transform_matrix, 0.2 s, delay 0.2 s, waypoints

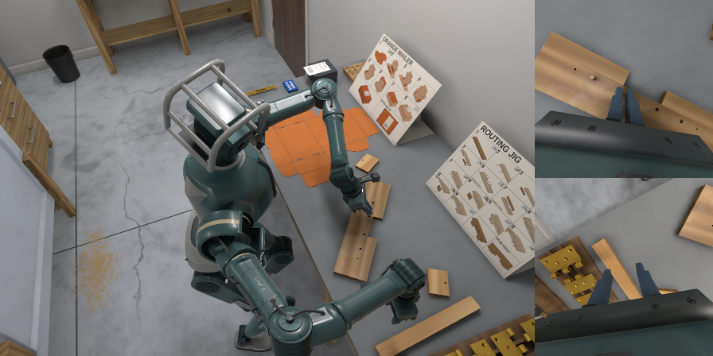R 471 -350 148, 0 -1 -100, -15 99 0, 41. L 480 47 55, 50 -6 -87, -11 -99 0, 6. Base. Camera 228 -740 1176, -7 65 -76, 100 1 -8
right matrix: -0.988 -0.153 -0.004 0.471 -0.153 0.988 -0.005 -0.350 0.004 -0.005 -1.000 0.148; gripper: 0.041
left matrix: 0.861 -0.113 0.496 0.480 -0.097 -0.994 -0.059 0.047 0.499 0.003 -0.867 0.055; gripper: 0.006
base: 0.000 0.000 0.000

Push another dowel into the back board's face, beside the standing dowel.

right matrix: -0.988 -0.153 -0.003 0.471 -0.153 0.988 -0.005 -0.350 0.004 -0.005 -1.000 0.149
left matrix: 0.859 -0.118 0.499 0.484 -0.100 -0.993 -0.064 0.047 0.503 0.005 -0.864 0.047; gripper: 0.000
